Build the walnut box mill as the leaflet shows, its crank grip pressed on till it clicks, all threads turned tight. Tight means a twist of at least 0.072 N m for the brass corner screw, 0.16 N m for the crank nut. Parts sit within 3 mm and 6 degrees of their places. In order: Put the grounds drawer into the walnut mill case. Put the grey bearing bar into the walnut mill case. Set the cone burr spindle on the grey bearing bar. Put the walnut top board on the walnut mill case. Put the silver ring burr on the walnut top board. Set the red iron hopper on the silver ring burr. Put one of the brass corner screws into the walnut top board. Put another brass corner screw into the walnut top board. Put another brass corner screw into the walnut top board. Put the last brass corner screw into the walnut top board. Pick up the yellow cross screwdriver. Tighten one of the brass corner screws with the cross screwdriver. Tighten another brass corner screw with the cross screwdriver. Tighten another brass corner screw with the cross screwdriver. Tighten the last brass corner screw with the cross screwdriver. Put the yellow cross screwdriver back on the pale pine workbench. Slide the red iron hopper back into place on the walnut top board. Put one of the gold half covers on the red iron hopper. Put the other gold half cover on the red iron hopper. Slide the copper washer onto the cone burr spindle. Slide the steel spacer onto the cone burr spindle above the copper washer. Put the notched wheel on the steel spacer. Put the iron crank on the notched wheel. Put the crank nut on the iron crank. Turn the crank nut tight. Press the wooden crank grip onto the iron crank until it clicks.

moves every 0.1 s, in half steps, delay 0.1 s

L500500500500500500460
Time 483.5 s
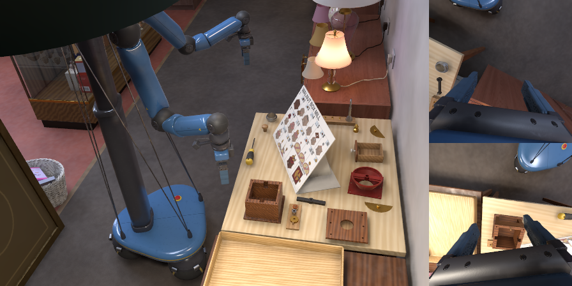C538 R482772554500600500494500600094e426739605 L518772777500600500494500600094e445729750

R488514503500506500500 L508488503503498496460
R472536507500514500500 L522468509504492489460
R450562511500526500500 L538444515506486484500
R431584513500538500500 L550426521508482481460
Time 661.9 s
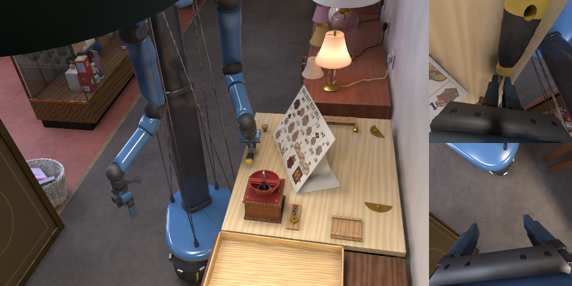C538 R367848589500600500570500429094e414744635 L515824657510589544402500521014e499742704

hold
L500502500500500500486
hold
hold
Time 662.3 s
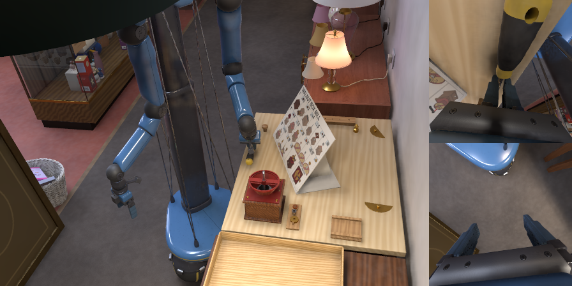C538 R367848589500600500570500429094e414744635 L515825656510589544402500521014e499743704

hold
hold
hold
hold
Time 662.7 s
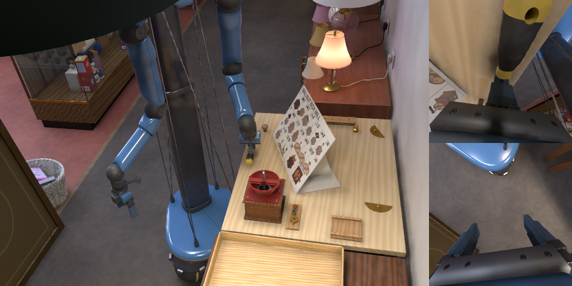C538 R367848589500600500570500429094e414744635 L515825656510589544402500521005e499743704

hold
L502488492498500500500
L507474480494498500500
L516464461488494499500
L525458443482492497500
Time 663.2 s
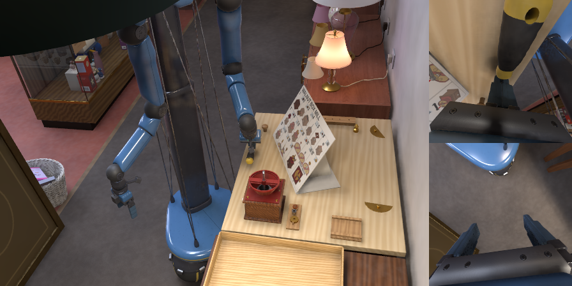C538 R367848589500600500570500429094e414744635 L516821653509591541402501519005e499743704

L536446432478490497500
L544438428474490497500
L550432431474488495500
L553428437474488493500
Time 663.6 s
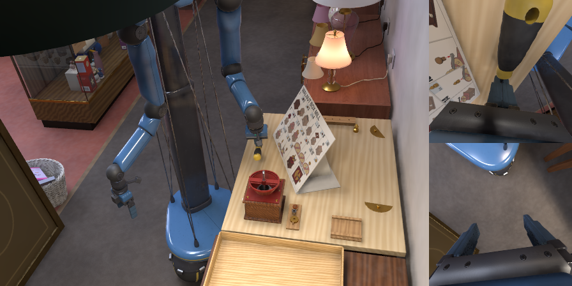C538 R367848589500600500570500429094e414744635 L525808638509596525401506511005e498743700

L555426445474488493500
L559422451474488493500
L562420461474488493500
L564418467474488491500
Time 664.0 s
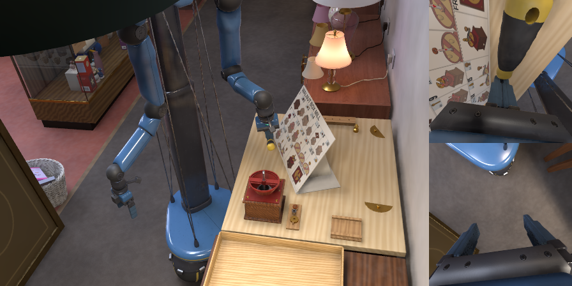C538 R367848589500600500570500429094e414744635 L537791627512599506401512500005e498744695

L565416477476486491500
L567416485478486491500
L568416494479486489500
L568416502477486489500
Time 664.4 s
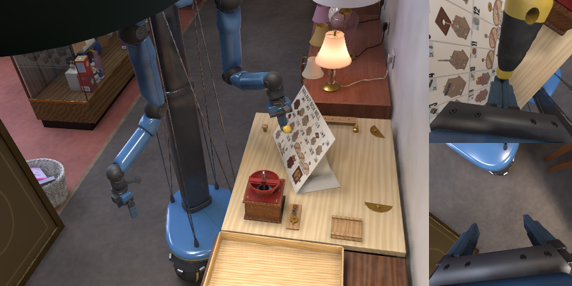C538 R367848589500600500570500429094e414744635 L552772622519598490402517487005e500744689

L568416510479486489500
L569418518481486487500
L571422528481486487500
L568428536481488489500
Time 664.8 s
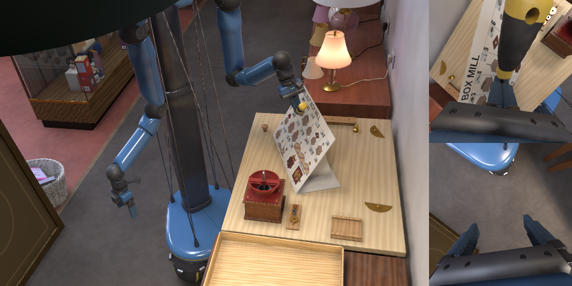C538 R367848589500600500570500429094e414744635 L567753625529593477406523473005e504744685

L572434546482490491500
L575446552484490493500
L577468558484494499500
L579490562484498505500
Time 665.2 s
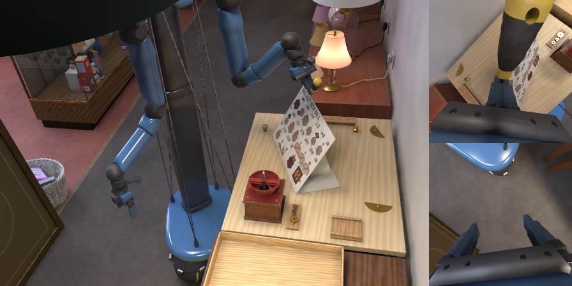C538 R367848589500600500570500429094e414744635 L584740635536587467410523463005e512743683

L577520558483502511500
L569544552481506515500
L562562545475510517500
L556572539469510516500
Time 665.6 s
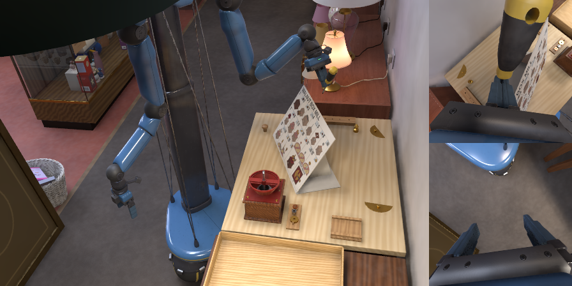C538 R367848589500600500570500429094e414744635 L600746648526584453407509464005e521742685

L552578533463506512500
L550580531462502508500
L550580535460496502500
L550578537458490496500
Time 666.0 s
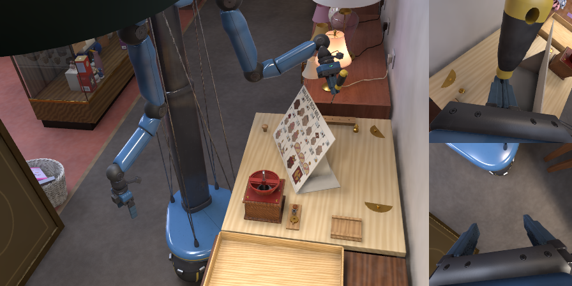C538 R367848589500600500570500429094e414744635 L612763655517570430406491468005e525741690

L552576543463480488500
L553574551469474484500
L551574559479468481500
L547572567487464479500
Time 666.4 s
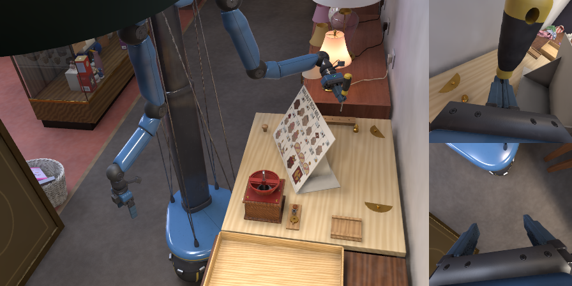C538 R367848589500600500570500429094e414744635 L624779666534546418410489457005e527740695

L540572574495462480500
L536572578503462482500
L528566576511464485500
L521556565513470489500
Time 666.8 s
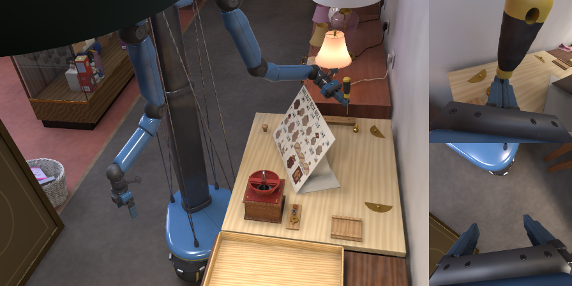C538 R367848589500600500570500429094e414744635 L633794683562536430425500434005e528739698

L512544539510482495500
L507532514506492498500
L502518502
hold
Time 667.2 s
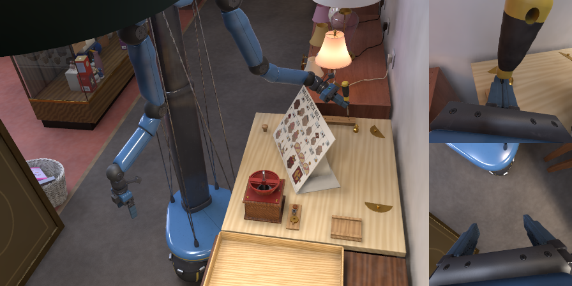C538 R367848589500600500570500429094e414744635 L635802690571537440434507425005e531739699

hold
hold
L500500500
hold
L502504498
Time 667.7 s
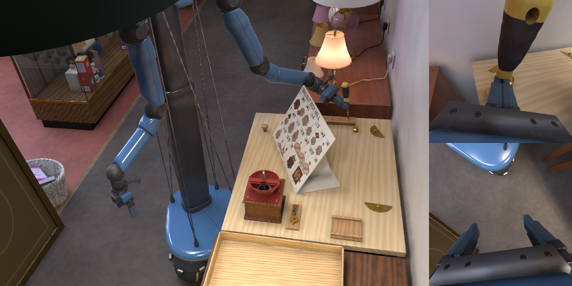C538 R367848589500600500570500429094e414744635 L635802690571537440434507425005e531739699

L502506496500502502500
L502508498
L502510500
L502512500
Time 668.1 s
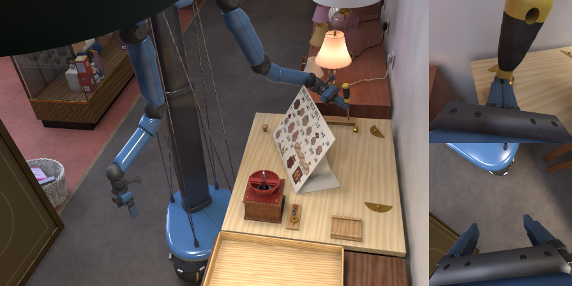C538 R367848589500600500570500429094e414744635 L636804690570538440433506426005e533738700

L502512500
L500514498
L502514500
L502510500
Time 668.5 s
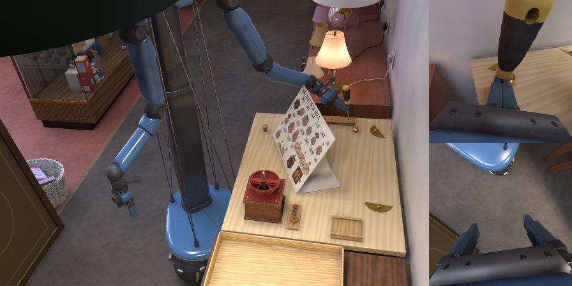C538 R367848589500600500570500429094e414744635 L636807690570538440433506426005e536736701

hold
hold
L498502500500500500525
hold
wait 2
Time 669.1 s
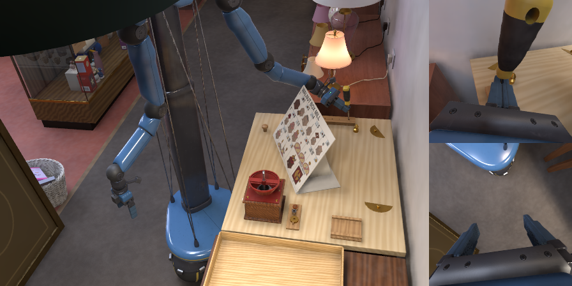C538 R367848589500600500570500429094e414744635 L636807690570538440433506426010e536736701

hold
hold
L500500502
L492496508
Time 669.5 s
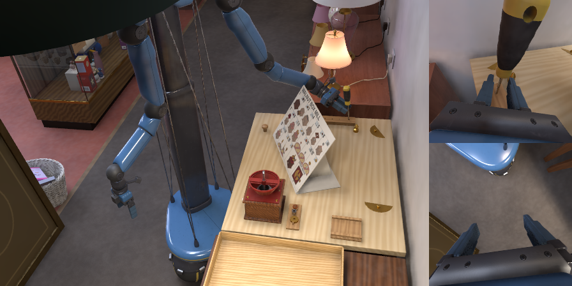C538 R367848589500600500570500429094e414744635 L636807690570538440433506426030e536736702

L481490517500500500527
L469484526502502500500
L458476536508504500500
L443468547520510499500
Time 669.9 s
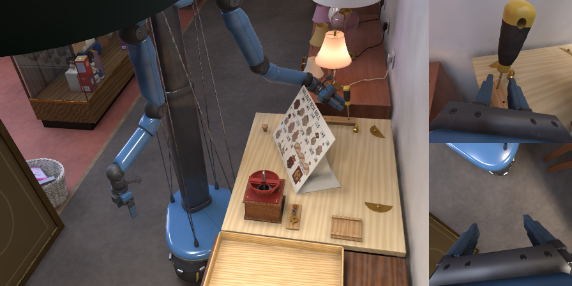C538 R367848589500600500570500429094e414744635 L630804695569540440432508427047e527739700

L433460553532518498500
L433446547540524498500
L442434533544526498500
L466424506544530500500
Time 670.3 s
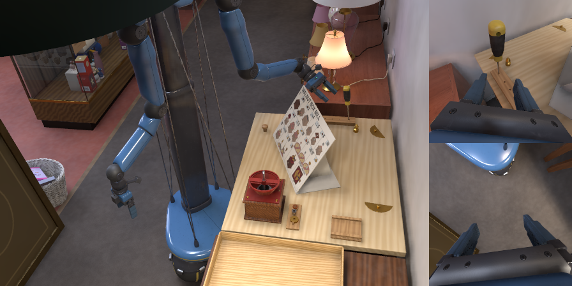C538 R367848589500600500570500429094e414744635 L615792705560556444422528444057e514743696

L491418480542536500500
L516422455542540502500
L533434442542542502500
L542444434538542502500
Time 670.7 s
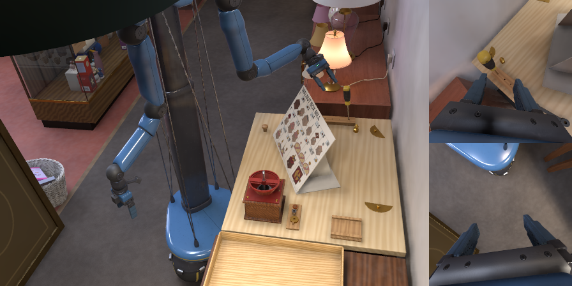C538 R367848589500600500570500429094e414744635 L617775697544575450410540480057e519742695

L548450430534544504500
L550454431532544506500
L552458431530544506500
L552462429524542507500
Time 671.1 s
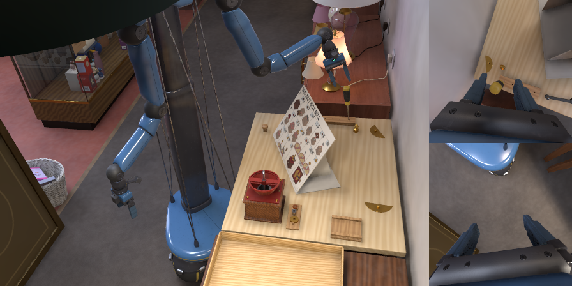C538 R367848589500600500570500429094e414744635 L628765682526587459409536520057e537737694

L550466433520538507500
L541474448514530505500
L528482463508520504500
L513492483504508502500
